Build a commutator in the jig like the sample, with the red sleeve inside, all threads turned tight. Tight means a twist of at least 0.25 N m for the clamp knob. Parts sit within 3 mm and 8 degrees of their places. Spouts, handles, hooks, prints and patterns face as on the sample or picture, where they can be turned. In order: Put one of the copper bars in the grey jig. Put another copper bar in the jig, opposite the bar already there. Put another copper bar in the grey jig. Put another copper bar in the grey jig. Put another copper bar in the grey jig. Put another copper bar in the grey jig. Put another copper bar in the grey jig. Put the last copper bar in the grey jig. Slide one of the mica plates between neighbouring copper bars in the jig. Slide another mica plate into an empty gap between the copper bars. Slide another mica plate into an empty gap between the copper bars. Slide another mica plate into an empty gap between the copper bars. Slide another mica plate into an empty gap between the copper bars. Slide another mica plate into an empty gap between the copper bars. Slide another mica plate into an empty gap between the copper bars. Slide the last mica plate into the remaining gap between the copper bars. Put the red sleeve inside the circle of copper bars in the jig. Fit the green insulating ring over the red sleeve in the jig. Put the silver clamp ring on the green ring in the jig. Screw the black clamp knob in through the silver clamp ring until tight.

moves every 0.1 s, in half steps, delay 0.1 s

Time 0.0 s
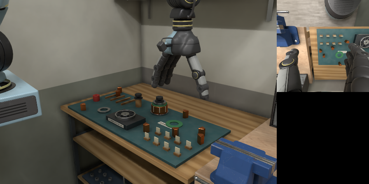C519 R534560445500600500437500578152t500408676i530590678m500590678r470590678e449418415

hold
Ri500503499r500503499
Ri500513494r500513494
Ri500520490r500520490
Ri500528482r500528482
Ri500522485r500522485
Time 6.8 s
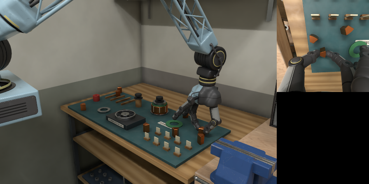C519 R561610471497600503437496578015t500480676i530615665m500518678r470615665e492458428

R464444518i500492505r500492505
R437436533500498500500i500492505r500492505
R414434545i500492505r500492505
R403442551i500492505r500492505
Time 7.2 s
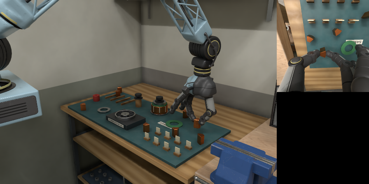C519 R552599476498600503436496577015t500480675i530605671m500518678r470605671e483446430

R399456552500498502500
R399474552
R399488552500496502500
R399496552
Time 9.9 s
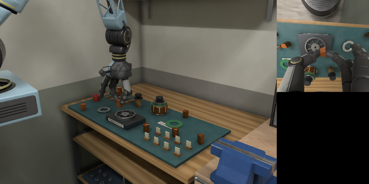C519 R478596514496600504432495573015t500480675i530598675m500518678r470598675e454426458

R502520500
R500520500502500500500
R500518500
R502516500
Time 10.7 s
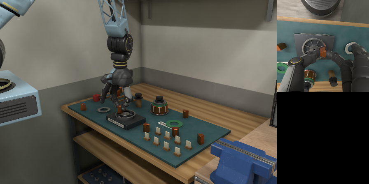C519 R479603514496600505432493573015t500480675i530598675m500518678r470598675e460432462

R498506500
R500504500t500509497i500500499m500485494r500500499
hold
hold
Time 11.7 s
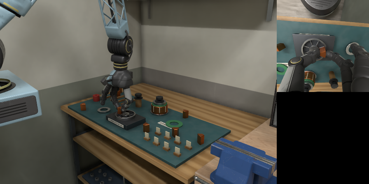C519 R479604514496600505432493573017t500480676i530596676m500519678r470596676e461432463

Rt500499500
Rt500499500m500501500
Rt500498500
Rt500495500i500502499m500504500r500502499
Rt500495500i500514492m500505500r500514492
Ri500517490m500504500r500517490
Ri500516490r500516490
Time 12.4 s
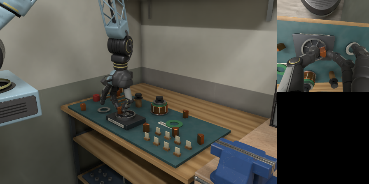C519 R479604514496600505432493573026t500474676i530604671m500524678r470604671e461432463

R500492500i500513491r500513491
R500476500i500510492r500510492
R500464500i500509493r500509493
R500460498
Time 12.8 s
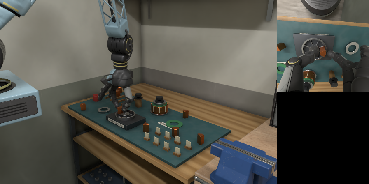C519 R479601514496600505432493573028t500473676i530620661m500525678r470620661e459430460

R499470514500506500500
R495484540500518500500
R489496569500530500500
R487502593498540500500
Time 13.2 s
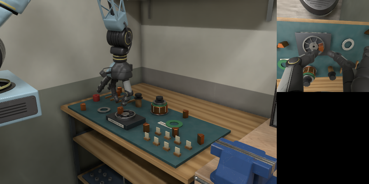C519 R478596519496600506438493578028t500473676i530625657m500525678r470625657e455428463

R486502605498546500500
R486500609498548500500
R486498609500548500500
R486500609500548498500
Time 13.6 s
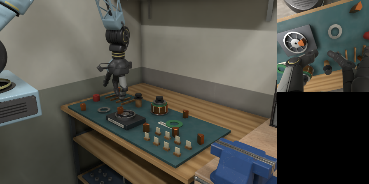C519 R475596540498600505466494594028t500473676i530625657m500525678r470625657e449432480

R486502609500548498500
R485500611500548498500
R486500609500550500500
R486500609500548500500
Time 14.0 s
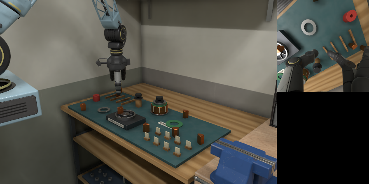C519 R472597560500600505495495600029t500473676i530625657m500525678r470624657e443436492

R486508609500548500500
R486520609500548498500
R486532595500542498500
R488536573500532498500
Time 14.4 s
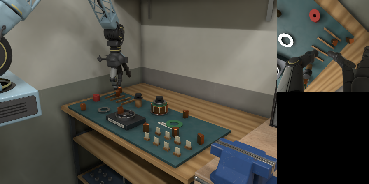C519 R469598582501600504530496595029t500473676i530625657m500525678r470625657e436445507

R496528544502520498500
R499514518
hold
hold
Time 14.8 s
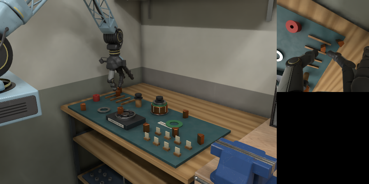C519 R468604593502600504545495589029t500473676i530625657m500525678r470625657e432453516

R500498500500500500500
hold
hold
hold
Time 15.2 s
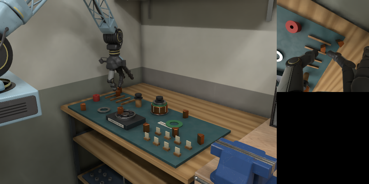C519 R468604593502600504545495589029t500473676i530625657m500525678r470625657e432453516

R500510502500502500500
R499520504500504500500
R499528504
R500526502500502500500
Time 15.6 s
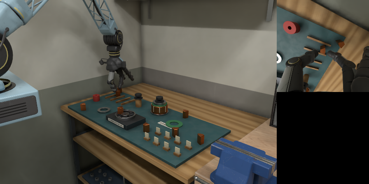C519 R468607594502600504547496588029t500473676i530625657m500525678r470625657e432455518

R500522500
R500514500
R500506500
R500502500
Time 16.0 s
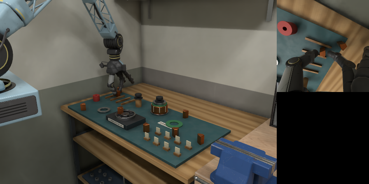C519 R468610594502600504547496588029t500473676i530625657m500525678r470625657e433457519

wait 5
Rt500504500m500496500
Rt500505500m500494500
Rt500505500
Rt500505500m500494500
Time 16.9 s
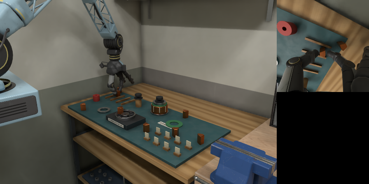C519 R468610594502600504547496588022t500476676i530625657m500521678r470625657e433457519

Rt500505500m500494500
Rt500501500m500498500
Rt500504498i500498501m500493497r500498501
Rt500507497i500493506m500488495r500493506
Rt500510496i500493506m500485493r500493506
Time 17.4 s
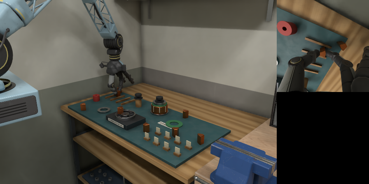C519 R468610594502600504547496588016t500478676i530623658m500518679r470623658e433457519

Ri500492506r500492506
R500490500t500510496i500492506m500485494r500492506
R500476500i500492506r500492506
R503460486500508500500i500492505r500492505
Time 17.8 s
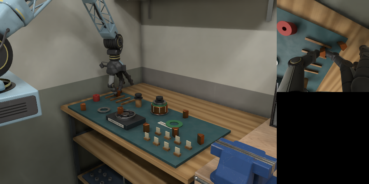C519 R468610594502600504547496588015t500479676i530615665m500517678r470615665e433457519

R510446459500524500500t500510497i500492505r500492505
R517438430500542500500i500492505r500492505
R522434406500556500500i500492505r500492505
R524444393500564500500i500492505r500492505
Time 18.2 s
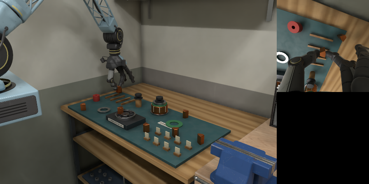C519 R470599584503600504564495577015t500479676i530605671m500517678r470605671e428444510

R525456387498566500500
R525474387498566500500
R525488389498566502500
R525498389498568502500
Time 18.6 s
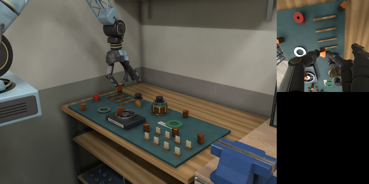C519 R475591562505600502592495540015t500479676i530598676m500517678r470598676e424434501

R527500389498568500500
R525498389498566500500
R525498389500566500500
R527498389500566500500
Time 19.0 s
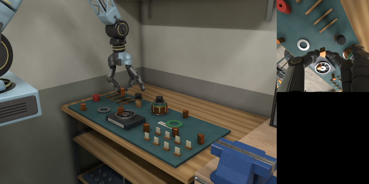C519 R480591542505600500600495499015t500479676i530598676m500517678r470598676e423430496

R527500389498566500500
R525500389498566500500
R525500389498566500500
R523504400498558500500
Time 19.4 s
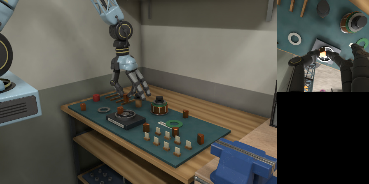C519 R486591517504600498585496448015t500479676i530598676m500517678r470598676e425426490

R516514424498544500500
R510516455498528500500
R504510480
hold
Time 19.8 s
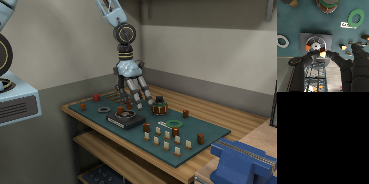C519 R489594503503600497567496426015t500479676i530598676m500517678r470598676e428427489

hold
hold
hold
hold
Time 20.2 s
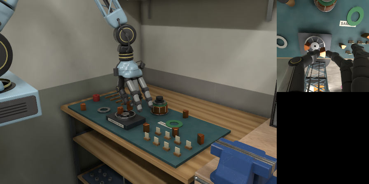C519 R489594503503600496568495427015t500479676i530598676m500517678r470598676e427427489

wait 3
R502506502
R501514504502498502500
R501520504
R500522502
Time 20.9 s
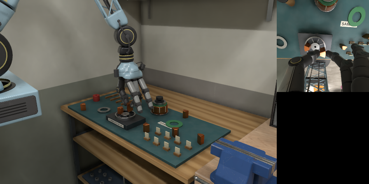C519 R489596503502600497568496427015t500479676i530598676m500517678r470598676e429428490

R498520500
R498520500
R500518500
R500516500
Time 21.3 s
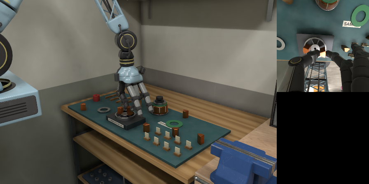C519 R489600504502600497568496427015t500479676i530598676m500517678r470598676e432430491

R500512500
R500512500
R500510500
R500510500
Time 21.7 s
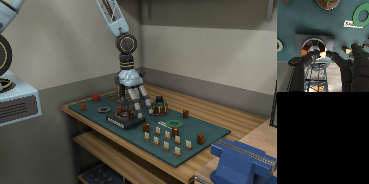C519 R489603504502600497568496427015t500479676i530598676m500517678r470598676e435432493

R500506500
R500504498
R500502498
hold
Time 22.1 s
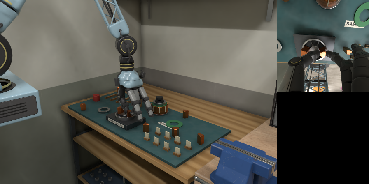C519 R489604504502600497568496427015t500479676i530598676m500517678r470598676e435433493

R500500500
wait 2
Rt500505498m500493497
Rt500501500m500499500
Rt500499500m500501500
hold
R500502500t500499500
Rt500498500m500501500
Rt500494500i500502499m500505500r500502499
Rt500492500i500514492m500509500r500514492
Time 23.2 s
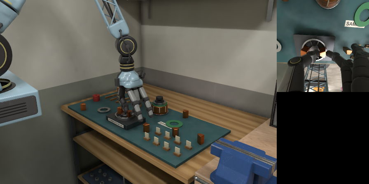C519 R489604504502600497568496427019t500478676i530598676m500520678r470598676e436433493

Rt500494500i500520487m500507500r500520487
Rt500497500i500518488m500503500r500518488
Ri500514489r500514489
Ri500509492r500509492
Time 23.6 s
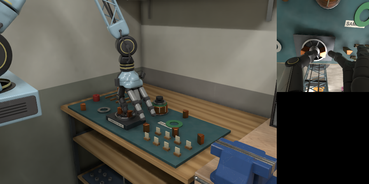C519 R489604504502600497568496427033t500471676i530617664m500527678r470617664e436433493

R500488500i500505495r500505495
R500466498i500505496r500505496
R500460498
hold
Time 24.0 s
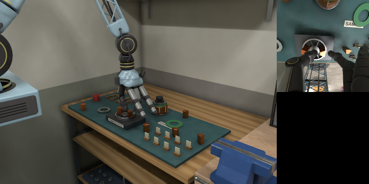C519 R489600503502600497568496427032t500471676i530620661m500527678r470620661e432430491

R513496505500502500500i500504496r500504496
R537502509500504500500i500503497r500503497
R565500512500506500500i500503497r500503497
R586500518500510500500i500504496r500504496
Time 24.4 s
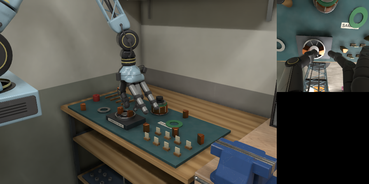C519 R492599504503600497567496426032t500471676i530622660m500527678r470622660e433431491

R598500520500512500500
R602500521500512500500
R602500521500512498500i500503497r500503497
R602502521500512498500
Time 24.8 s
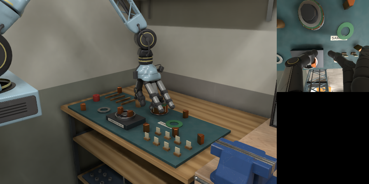C519 R513599509502600497561496421032t500471676i530622660m500527678r470622660e443440497

R602500521500512498500
R602500519500512498500
R602500521500512498500i500503497r500503497
R600502523500512498500e545558519
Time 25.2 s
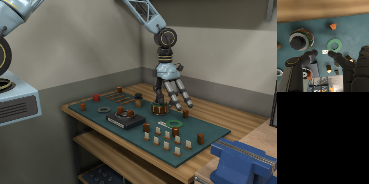C519 R532599512502600496555496416032t500471676i530621660m500527678r470621660e450448499

R590510519500510498500e544558516
R569526513500506498500i500503497r500503497e542556514
R541530508500504498500
R518520503
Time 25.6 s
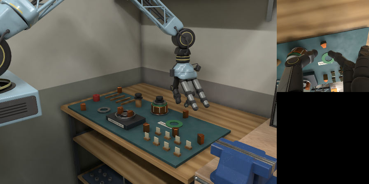C519 R549601516502600496549495413032t500471676i530620661m500527678r470620661e460460503

Ri500503497r500503497
hold
Ri500503497r500503497
Ri500507494r500507494
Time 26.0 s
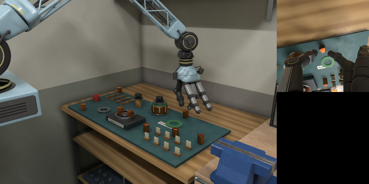C519 R552603517502600496548495412032t500471676i530618663m500527678r470618663e461462504

hold
hold
R500510502
R502522502500498500500
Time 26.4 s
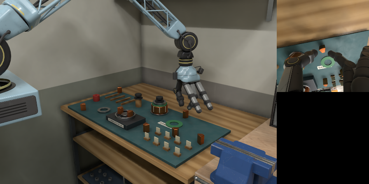C519 R552604517503600496548495412032t500471676i530624658m500527678r470624658e462462504

R502530502
R500530502500498502500
R498522500
R500514500
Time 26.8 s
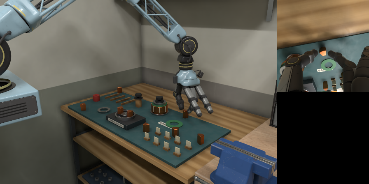C519 R552609517502600496549495413032t500471676i530625657m500527678r470625657e463465505

hold
R500502500
hold
hold
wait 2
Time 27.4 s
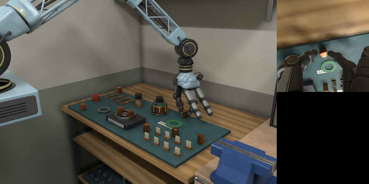C519 R552611518502600496549495413032t500471676i530625657m500527678r470625657e464467505

hold
Rt500504500m500496500
Rt500506500m500494500
hold
Rt500506500m500494500
Rt500506500m500498500
Rt500503499m500496498
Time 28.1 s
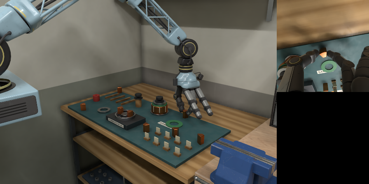C519 R552611518502600496549495413022t500477677i530625657m500522679r470625657e464467505

Rt500506498i500497503m500490496r500497503
Rt500508496i500493506m500484493r500493506
R500492500t500509496i500491508m500484494r500491508
R500478500t500510496i500492507m500484494r500492507
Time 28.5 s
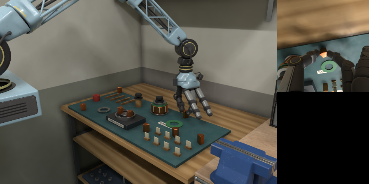C519 R552610518502600496549495413020t500478676i530619662m500520678r470619662e464466505

R486460499i500492506m500484495r500492506
R458446498500504500500i500492506r500492506
R425436498500506500500t500509497i500494504r500494504
R396434499500508500500i500494504r500494504
